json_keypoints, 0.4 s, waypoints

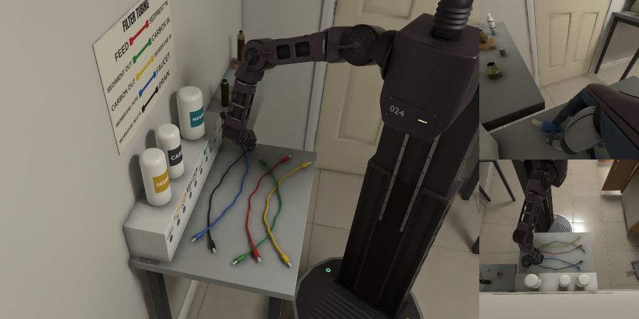R 78 -563 856, -8 -55 -83, -93 33 -13, 3, tips 12 28 105, 13 51 105, 5 38 52, -9 36 47, -18 35 43. Base. Camera 984 239 1851, -56 -49 -67, -66 75 0
{"arm": {"points": [86.6, -497.0, 956.2, 88.4, -566.8, 857.8, 66.7, -559.1, 854.7], "thumb": [12.2, 28.4, 104.5], "index": [13.3, 50.7, 104.8], "middle": [5.3, 37.8, 52.3], "ring": [-8.8, 35.8, 46.8], "little": [-18.3, 35.0, 43.1]}, "base": [0.0, 0.0, 0.000]}

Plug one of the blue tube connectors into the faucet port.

{"arm": {"points": [-4.0, -480.6, 974.0, 13.6, -547.8, 875.7, -6.1, -546.1, 873.0], "thumb": [13.3, 40.2, 100.9], "index": [14.4, 40.2, 101.5], "ring": [-9.1, 36.1, 46.4], "little": [-18.0, 34.9, 43.1]}, "base": [0.0, 0.1, 0.000]}
